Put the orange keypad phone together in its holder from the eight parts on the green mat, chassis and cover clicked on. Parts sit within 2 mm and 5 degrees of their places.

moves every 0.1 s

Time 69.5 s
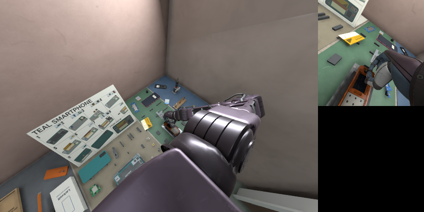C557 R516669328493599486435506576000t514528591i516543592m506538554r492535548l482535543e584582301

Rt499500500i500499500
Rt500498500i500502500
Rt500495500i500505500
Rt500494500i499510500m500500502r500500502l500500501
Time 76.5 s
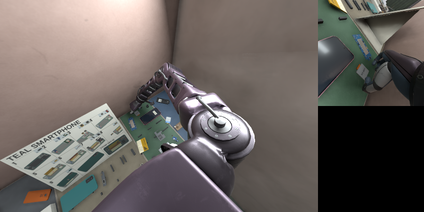C557 R460668349487598516423500436024t513514590i513564592m506536563r492534555l482532550e513573334

hold
hold
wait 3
R501499498
hold
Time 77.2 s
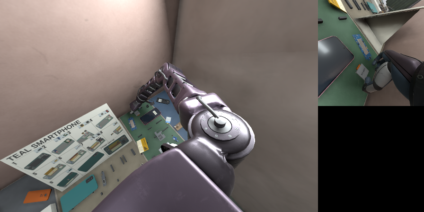C557 R460668349487598516423500436024t513514590i513564592m506536563r492534555l482532550e513572334

hold
hold
R500506498
R500513497500501501500
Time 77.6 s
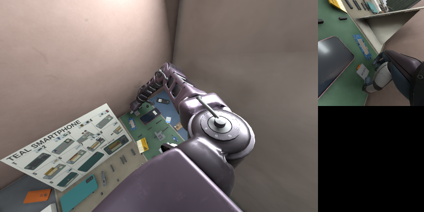C557 R460669349487598516423500436024t513514590i513564592m506536563r492534555l482533550e513573334

R500515497e502519493
R500512498e502517494
R500508499500500500500e501512495
R500506499e500509496
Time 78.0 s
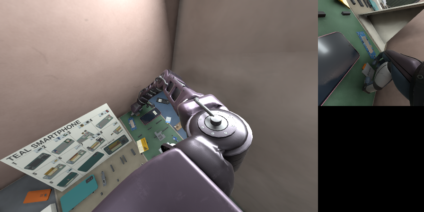C557 R460674348486598516423500437024t513514590i513564592m506536563r492534555l482532550e513579331

R500504498e501507497
R500502498e501505498
R500501498i500501500e501503499
Ri500501500
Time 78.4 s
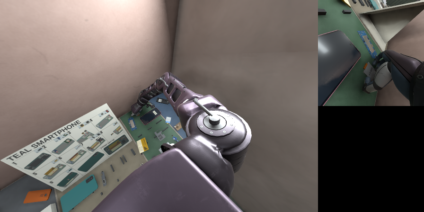C557 R460676348486598516423499437024t513514590i513564591m506536563r492534555l482533550e514581330

hold
Ri500502500
hold
hold
R500501499
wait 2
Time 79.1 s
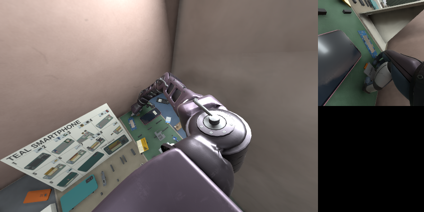C557 R460676348486598516423499437024t513514590i513565591m506536563r492534555l482532550e514582330

Ri500501502
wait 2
Rt501504500i501496501
Ri501495500
hold
Rt500502500i500495500
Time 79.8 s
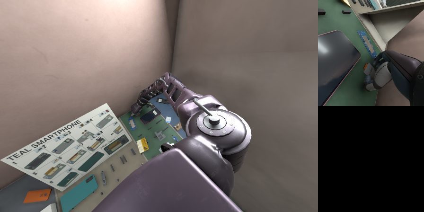C556 R460676348486598516423499437019t514518590i514562591m506536563r492534555l482532550e514582330

R501501500t500502500
Rt500498500i500500501
Rt500501500i501497500m500500499r500500499
Rt500502499i501495499m500500497r500500497l500500498
Rl501500498
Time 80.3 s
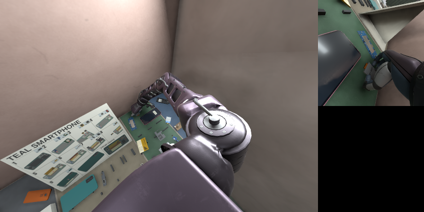C557 R460676348486598516423499437017t514519590i514560591m506536561r492534554l482533549e514582330

Rt500503499i500495499m500500497
Rm500500497r500500498l501500498
Rr500500498
Rm500500497r500500498l500500498
R500499499i501495499r500500498
R500497499
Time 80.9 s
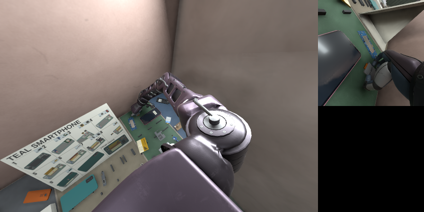C557 R460676348486598516423499437017t514519590i514560591m506536556r492534551l483533546e514581330

R500494500m500501498r499501498l500501499
R500491499t500501500i500497500m500501499r499501499
R500489499t500502500i500497500m500501500r499501500e508492505
R500488499t500501500m500500502l500501501
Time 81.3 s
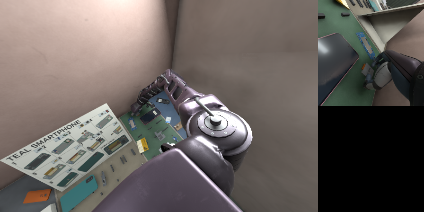C557 R460673348487598516423500437014t514520590i514556591m506537555r491535549l482534545e515578332

R500489499t500503501i500496501m500499507r500499506l500499505
Rt501504501
Ri501496501
Rt501504500i501495500
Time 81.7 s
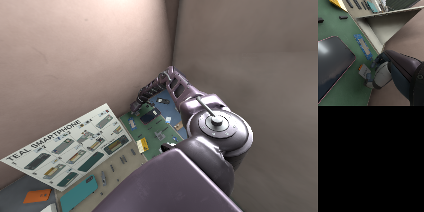C557 R460670348486598516423500437008t514524591i515553592m506536561r491534555l482532550e517576333

Rt500501500i500497500
R500498499t499489500i498514499
R500496499
R500495499
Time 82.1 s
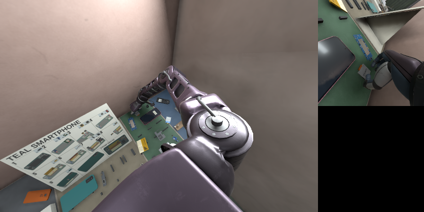C557 R460670348486598516423500437018t514518591i514560592m506536562r491534555l482532550e517576333

R500495499t499496499
R500496499i500501500
hold
hold
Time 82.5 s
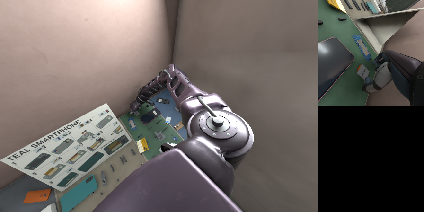C557 R460668348486598516423500437024t513514590i513565591m506536562r491534555l482532550e517574334

hold
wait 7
R499506498500499500500
R498513498500498500500
R498515499
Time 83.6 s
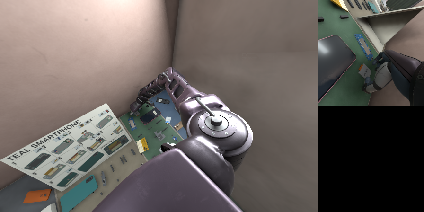C557 R460672348486598515424499435024t513514590i513565591m506536562r491534555l482532550e516577332

R499512499
R500509499
R500506498
R500504499
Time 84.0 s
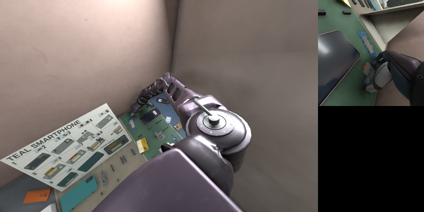C557 R460675348486598515424499435024t513514590i513565591m506536562r491534555l482532550e514582330

R500503499
hold
hold
Ri500500501
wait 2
Rt501504500i501496501
R500501499501499499500
